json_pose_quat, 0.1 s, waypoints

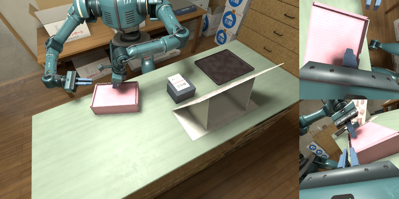R 470 -145 108, -12 98 -16, 96 7 -27, 9. L 486 -8 94, 2 -38 -93, -100 -9 1, 0. Base. Camera 1029 248 695, -60 -8 -80, -5 100 -6
{"right": {"position": [0.470, -0.145, 0.108], "rotation": [0.541, -0.580, -0.493, -0.358], "gripper": 0.009}, "left": {"position": [0.486, -0.008, 0.094], "rotation": [0.135, 0.726, -0.660, 0.137], "gripper": 0.000}, "base": [0.000, 0.000, 0.000]}

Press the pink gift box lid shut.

{"right": {"position": [0.470, -0.145, 0.128], "rotation": [0.538, -0.578, -0.496, -0.361], "gripper": 0.010}, "left": {"position": [0.486, -0.008, 0.114], "rotation": [0.134, 0.726, -0.660, 0.138]}, "base": [0.000, 0.001, -0.001]}
